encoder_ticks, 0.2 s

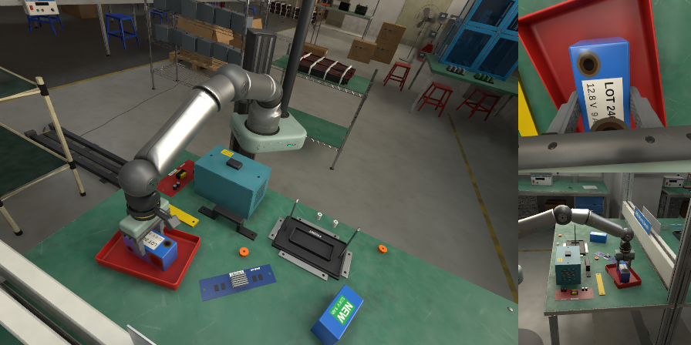R joints 46 63 -3 51 3 66 -92, 516 -514 61, 0 0 -100, 68 -73 0, 56. Torso joints 510. Base. Camera 949 -491 662, -67 39 -63, 37 91 17
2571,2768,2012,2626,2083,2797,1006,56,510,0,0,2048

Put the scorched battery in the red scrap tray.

2571,2770,2014,2625,2082,2799,1001,76,510,0,0,2048
